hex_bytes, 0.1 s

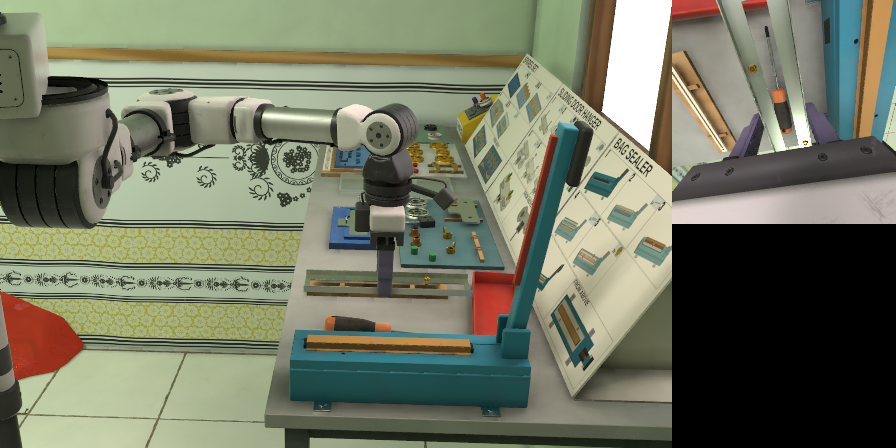R 77 497 1082, 0 100 -1, -3 -1 -100, 58. Base. Camera 1423, 0 36 93, 100 -1 0

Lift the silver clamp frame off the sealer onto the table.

80271983B8008008008B0800800800
